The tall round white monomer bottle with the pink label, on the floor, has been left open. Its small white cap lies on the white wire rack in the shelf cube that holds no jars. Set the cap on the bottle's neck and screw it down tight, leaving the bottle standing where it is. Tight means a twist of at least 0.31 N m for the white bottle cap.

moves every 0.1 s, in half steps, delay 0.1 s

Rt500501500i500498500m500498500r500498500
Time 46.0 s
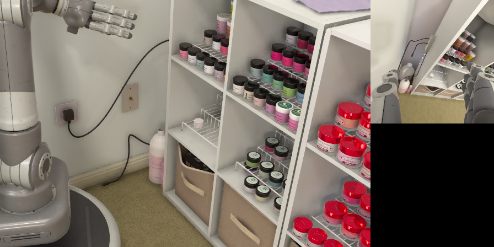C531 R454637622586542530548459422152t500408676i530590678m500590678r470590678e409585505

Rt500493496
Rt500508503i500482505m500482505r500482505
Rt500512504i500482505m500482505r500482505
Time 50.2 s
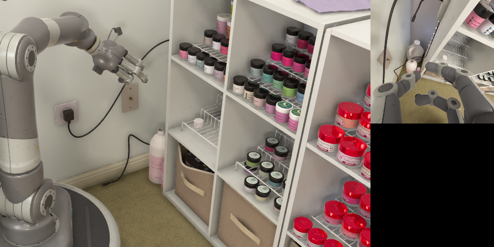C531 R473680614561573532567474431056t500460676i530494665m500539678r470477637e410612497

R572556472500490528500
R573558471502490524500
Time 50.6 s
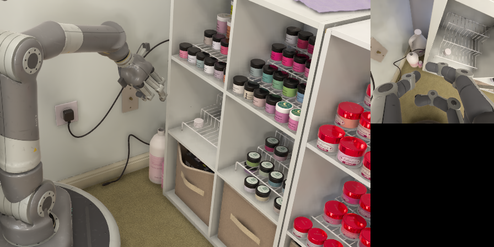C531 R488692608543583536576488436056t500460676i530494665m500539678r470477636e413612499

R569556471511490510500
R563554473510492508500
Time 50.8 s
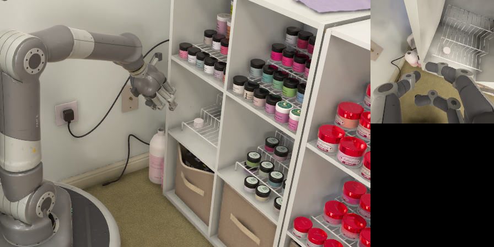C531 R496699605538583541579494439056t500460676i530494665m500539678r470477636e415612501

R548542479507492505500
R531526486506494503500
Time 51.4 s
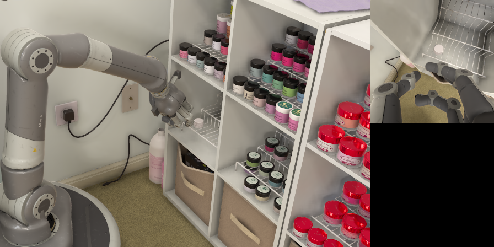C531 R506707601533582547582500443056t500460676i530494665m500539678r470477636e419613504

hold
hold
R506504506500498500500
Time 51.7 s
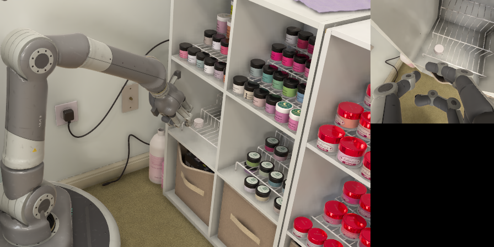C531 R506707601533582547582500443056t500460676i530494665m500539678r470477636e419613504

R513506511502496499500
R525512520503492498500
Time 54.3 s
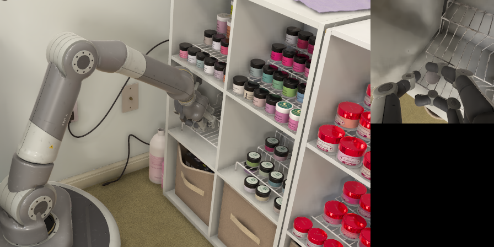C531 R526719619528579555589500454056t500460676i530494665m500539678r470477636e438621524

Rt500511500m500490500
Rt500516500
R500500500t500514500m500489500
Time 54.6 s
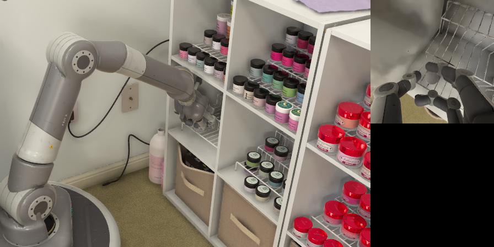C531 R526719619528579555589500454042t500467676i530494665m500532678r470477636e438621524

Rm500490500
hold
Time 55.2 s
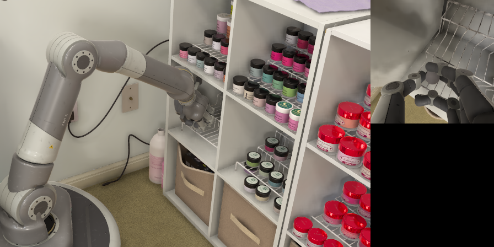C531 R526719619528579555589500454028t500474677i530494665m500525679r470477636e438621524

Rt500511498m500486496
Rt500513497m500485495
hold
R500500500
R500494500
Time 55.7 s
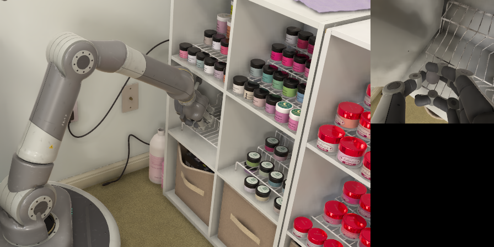C531 R526719619528579555589500454027t500475677i530494665m500526679r470477636e438621524

R499486498
R492474493500502500500
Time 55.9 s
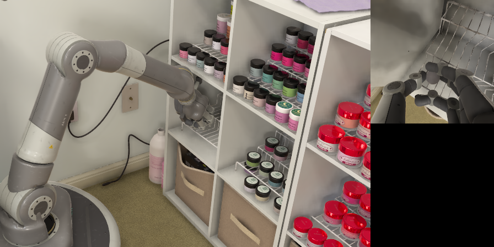C531 R525717619528579555589500454027t500475677i530494665m500526679r470477636e438621523

R480468486498508501500
R455478471495516503500
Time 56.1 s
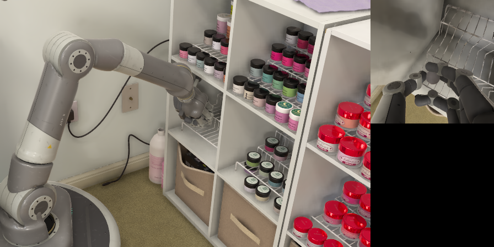C531 R523714618529579554588500452027t500475677i530494665m500526679r470477636e435619521

R434494455494522506500
R427502450494524506500
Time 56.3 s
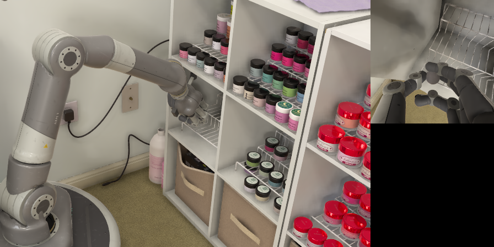C531 R516713613532581549583501445027t500475677i530494665m500526679r470477636e428617517

R425504451491526505500
R421506467491524505500
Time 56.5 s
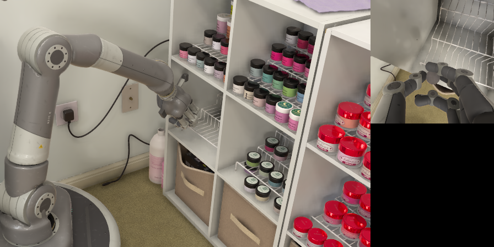C531 R508713607535583544578501437027t500475677i530494665m500526679r470477636e422614512

R420508489493520504500
R425514525495514503500
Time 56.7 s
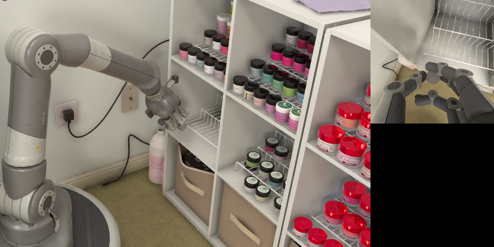C531 R499714606537584540573501431027t500475677i530494665m500526679r470477636e418613508

R433516560
R439520577
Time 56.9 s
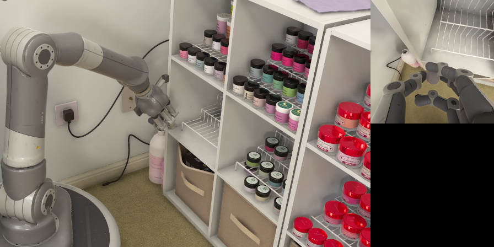C531 R492716612538585538571500429027t500475677i530494665m500526679r470477636e417614511

R442516580
R443518582
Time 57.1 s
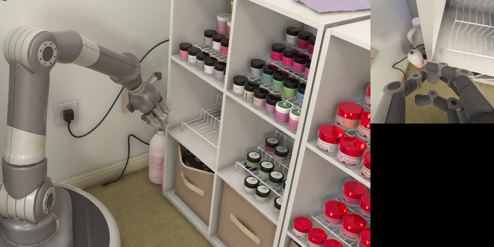C531 R485718621538585538571500429027t500475677i530494665m500526679r470477636e417615517

R447522580
R460538574502494499500
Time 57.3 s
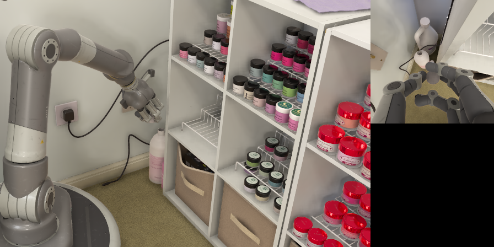C531 R479720630537585537571500429027t500475677i530494665m500526679r470477636e416617524

R476556565503488498500
R493568551505486497500
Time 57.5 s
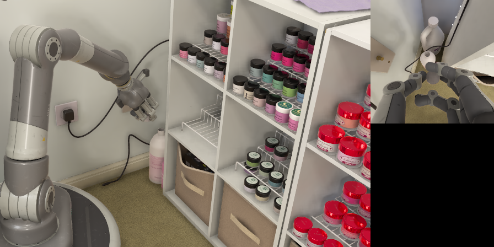C531 R476726637537584539573500432027t500475677i530494665m500526679r470477636e416620531

R505568536507484496500
R510554524505488497500
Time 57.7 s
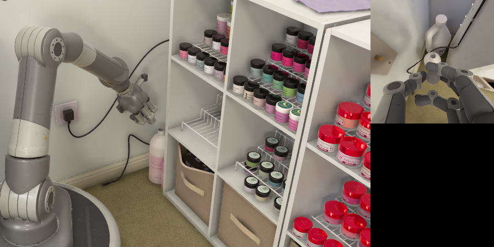C531 R477734642536583543577500436027t500475677i530494665m500526679r470477636e417622537

R508534514503492498500
R505516504
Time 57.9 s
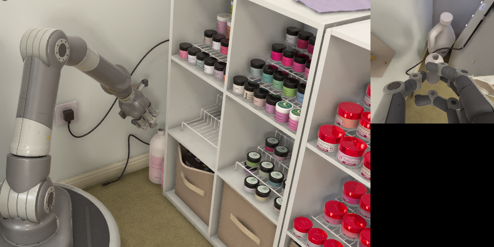C531 R477738644535582545579500439027t500475677i530494665m500526679r470477636e419624540

R503504498502498499500
hold
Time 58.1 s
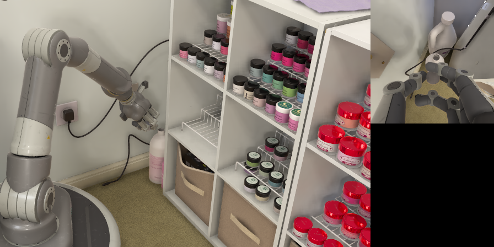C531 R478739644535582545579500439027t500475677i530494665m500526679r470477636e419624540

hold
hold
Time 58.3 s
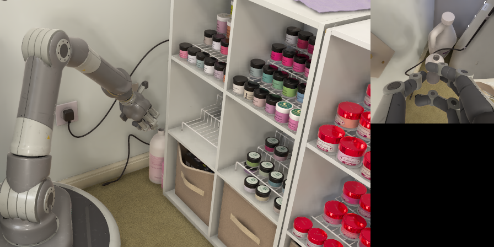C531 R478739644535582546580500439027t500475677i530494665m500526679r470477636e419624540

hold
R506502506500498500500
R513504514
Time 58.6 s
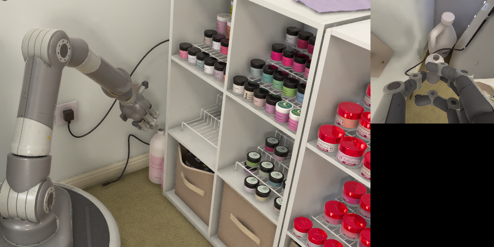C531 R478739644535582546580500440027t500475677i530494665m500526679r470477636e419624540

R522506522502496499500
R531510533503492498500
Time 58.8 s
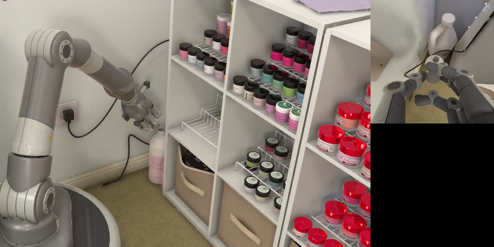C531 R480739647534582547581500441027t500475677i530494665m500526679r470477636e422626542

R539514540503492498500
R542516540503490498500
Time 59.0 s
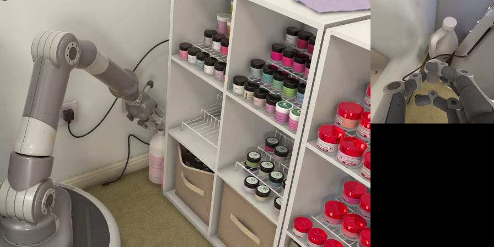C531 R485741651533581548583500444027t500475677i530494665m500526679r470477636e426628545

R534518531503488498500
R523518519505486497500
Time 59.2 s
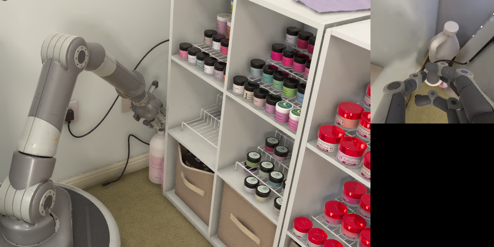C531 R489743655532580550585500447027t500475677i530494665m500526679r470477636e431631547

R512514509504488500500
R506510503503492501500
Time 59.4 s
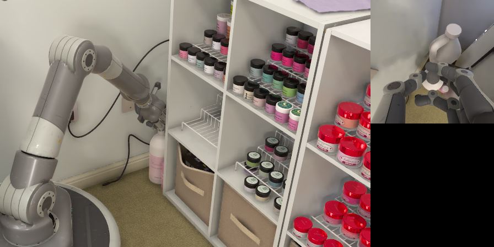C531 R490745656530579553587500451027t500475677i530494665m500526679r470477636e434632547

R503504501
hold
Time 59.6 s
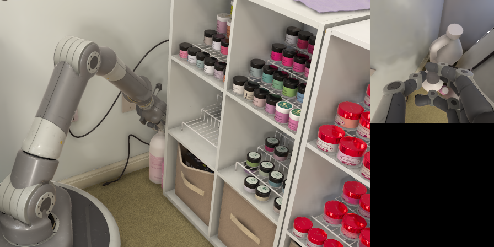C531 R491746656529579554588500453027t500475677i530494665m500526679r470477636e437632547

hold
R500500500
R500502500
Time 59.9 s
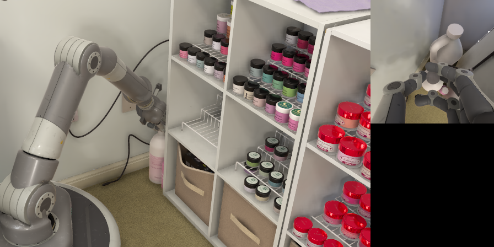C531 R491746656529579554588500453027t500475677i530494665m500526679r470477636e437632546

R501508502
R501516502
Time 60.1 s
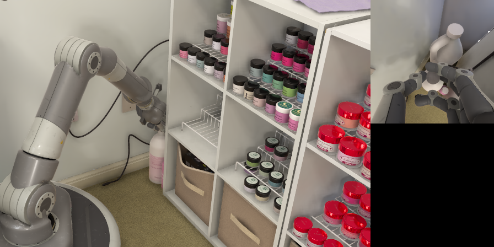C531 R491746656529579554588500453027t500475677i530494665m500526679r470477636e437633547

R500518500
R500516500
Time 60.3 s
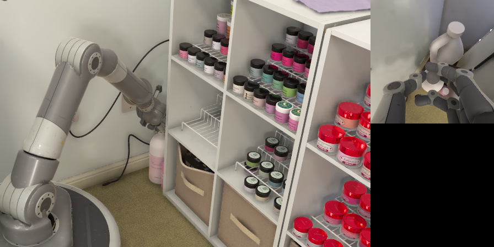C531 R491748657529579554588500453027t500475677i530494665m500526679r470477636e438634548

R500516500
R500514500
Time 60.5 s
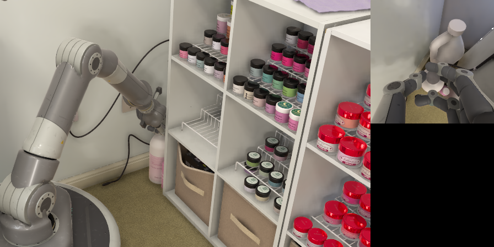C531 R491750657529579554588500453027t500475677i530494665m500526679r470477636e438634549

R500510500
R500506500500502500500
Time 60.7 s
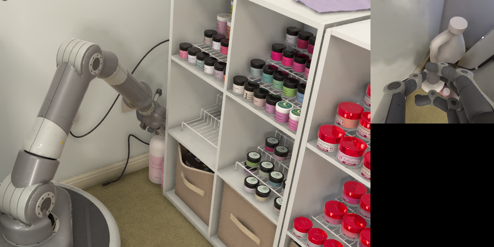C531 R491751657529579554588500453027t500475677i530494665m500526679r470477636e438635549

R498504501500514500500
R497504499500526500500
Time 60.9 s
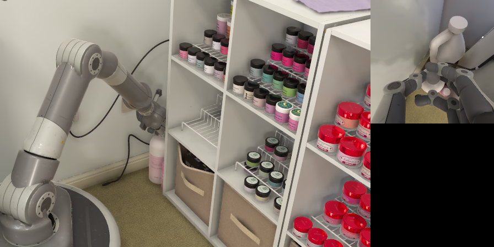C531 R491752657531579553586500449027t500476677i530494665m500526679r470477636e435635551

R497504499500532500500e419512540
R497504502499536498500t500499498m500494498
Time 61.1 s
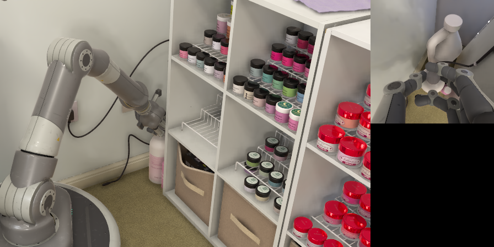C531 R491752657537579549580501440027t500476677i530494665m500526679r470477636e426636555

R497502502499528498500m500491496
Rt500499497m500488496
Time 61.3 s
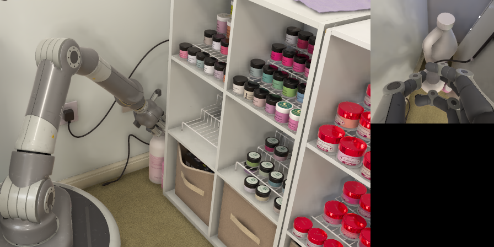C531 R490752657542579545573500431029t500474676i530494665m500526679r470477636e418638559

Rt500502497m500486495
Rt500505498m500485496
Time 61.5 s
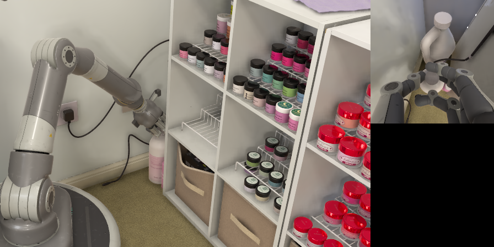C531 R491752657543579544572500430028t500472675i530494665m500523678r470477636e418638560

Rt500509498
R500500500t500499500m500506500
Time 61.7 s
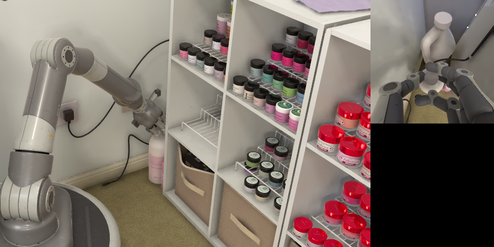C531 R490752657543579544572500430028t500471675i530494665m500522678r470477636e417638560

Rt500492500m500509499
Rt500488499m500507498
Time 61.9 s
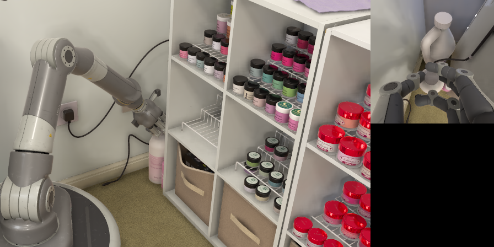C531 R490752657543579544572500430034t500470675i530494665m500527677r470477636e417638560

Rt500491499m500507497
Rt500499500m500507499
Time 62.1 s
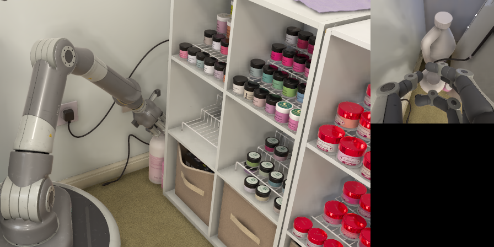C531 R490752657543579544572500430045t500463674i530494665m500531676r470477636e417638560

Rt500503501m500503501
Rm500500502
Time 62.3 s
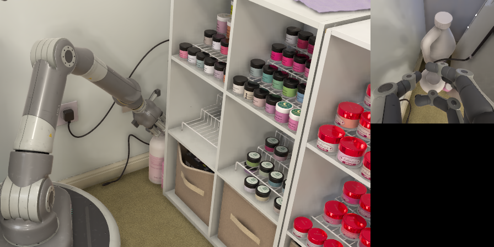C531 R490752657543579544572500430048t500464675i530494665m500535676r470477636e417638560

Rm500498502
hold
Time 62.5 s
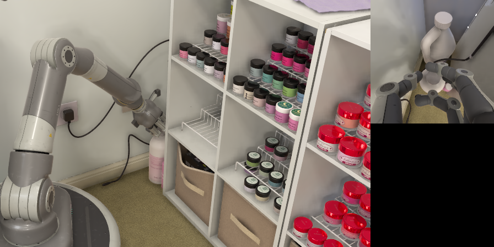C531 R490752657543579544572500430045t500465675i530494665m500534677r470477636e417638560

hold
R499480498497498502500
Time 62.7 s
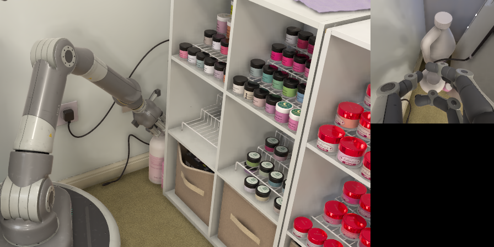C531 R490752657543579544572500430044t500466675i530494665m500533678r470477636e417638560

R501464497492494507500e536478470
R502470499487490510500e559484470
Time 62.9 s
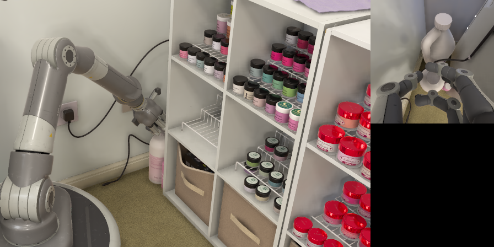C531 R490748657540581543573500432044t500466675i530494665m500533678r470477636e421636557

R504488500480486514500e568498481
R503494501479484515500
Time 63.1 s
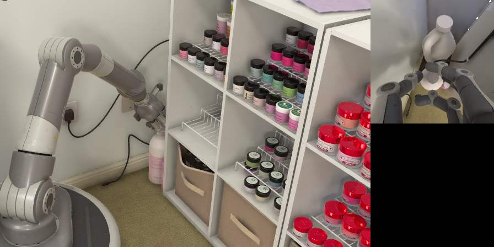C531 R491747656535585539577498436044t500466675i530494665m500533678r470477636e428636555

R504494502478482518500
R502496503478482518500
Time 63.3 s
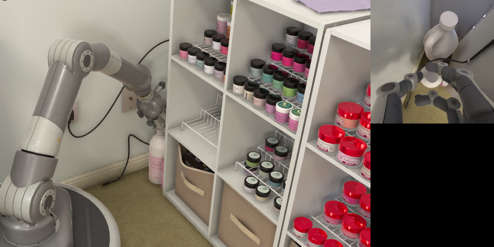C531 R491746657527590533581498441044t500466675i530494665m500533678r470477636e434637555

R504496502480482517500
R502496503481484516500
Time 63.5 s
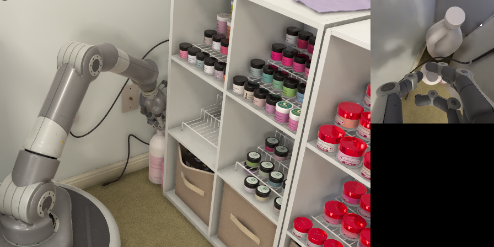C531 R491746657519594528585498447044t500466675i530494665m500533678r470477636e439640556

R505496501482486513500
R503498501487490510500
